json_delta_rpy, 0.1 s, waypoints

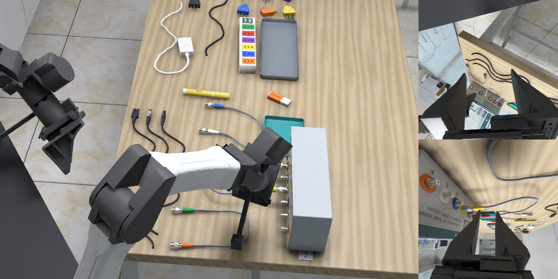R 541 -161 85, 49 44 -75, -63 77 4, 26. L 230 112 96, 31 -61 -73, 31 79 -53, 75. Camera -42 -908 1210, 37 60 -71, 86 -51 2

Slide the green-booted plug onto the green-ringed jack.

{"right": {"position": {"x": -16.2, "y": -14.7, "z": -6.4}, "rotation": {"roll": -2.8, "pitch": -0.6, "yaw": 12.9}}, "left": {"position": {"x": -0.1, "y": -0.1, "z": 0.0}}}
